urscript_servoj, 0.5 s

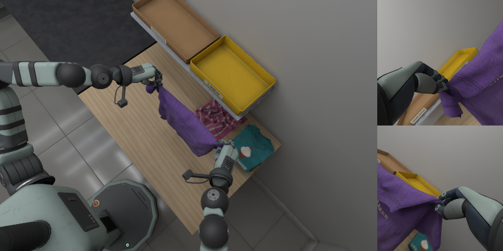R joints 106 52 111 102 63 12 -47, 585 -163 1291, 34 38 -86, 90 15 42, 0, tips 16 44 100, 23 49 106, 4 47 104, -10 43 102. L joints 143 45 58 106 40 6 -34, 585 145 1292, 39 -24 -89, -89 17 -43, 0, tips 12 -32 106, 18 -43 106, 4 -42 106, -10 -39 102. Torso joints 819. Base. Camera 375 -185 1963, 26 20 -95, 74 -67 6
servoj([1.8431, 0.8995, 1.9438, 1.7718, 1.0931, 0.2021, -0.8260]) # right
rq_move(255) # right
set_thumb([0.016, 0.044, 0.100]) # right
set_index([0.023, 0.049, 0.106]) # right
set_middle([0.004, 0.047, 0.104]) # right
set_ring([-0.010, 0.043, 0.102]) # right
servoj([2.5033, 0.7935, 1.0166, 1.8557, 0.7004, 0.1103, -0.6002]) # left
rq_move(255) # left
set_thumb([0.012, -0.032, 0.106]) # left
set_index([0.018, -0.043, 0.106]) # left
set_middle([0.004, -0.042, 0.106]) # left
set_ring([-0.010, -0.039, 0.102]) # left
set_torso([0.819])
set_base([0.000, 0.000, 0.0000])

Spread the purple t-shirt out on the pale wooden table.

servoj([1.8432, 0.8999, 1.9436, 1.7715, 1.0935, 0.2013, -0.8267]) # right
set_thumb([0.016, 0.059, 0.091]) # right
set_index([0.017, 0.031, 0.098]) # right
set_middle([0.004, 0.041, 0.101]) # right
servoj([2.5016, 0.7926, 1.0167, 1.8494, 0.7014, 0.1010, -0.5983]) # left
rq_move(254) # left
set_thumb([0.017, -0.067, 0.086]) # left
set_index([0.015, -0.021, 0.095]) # left
set_middle([0.004, -0.030, 0.100]) # left
set_ring([-0.010, -0.038, 0.102]) # left
set_base([0.014, 0.111, 0.0000])
